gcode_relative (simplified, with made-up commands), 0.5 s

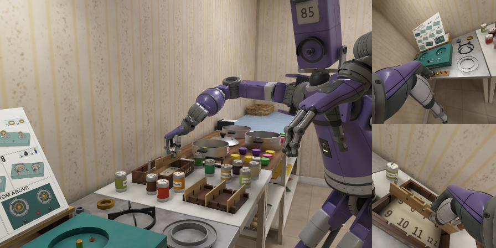R 592 -272 938, 7 5 -100, 86 -51 3, 0, tips 15 39 124, 23 54 125, 6 53 126, -10 42 56. L 370 443 1146, 0 0 -100, -100 0 0, 96, tips 15 12 123, 21 -106 124, 4 -106 125, -13 -107 122. Base. Camera 702 954 1292, -14 -98 -17, -99 14 -1

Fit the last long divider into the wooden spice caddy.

T1 G91 G1 X-0.5 Y-0.3 Z-11.1 A0.6 B0.0 C0.3 S0.0
T1 M100 (thumb) -1.2 -0.9 -0.1
T1 M100 (index) -0.3 -1.4 -0.7
T1 M100 (middle) 0.7 1.6 1.6
T1 M100 (ring) -1.1 1.8 -0.5
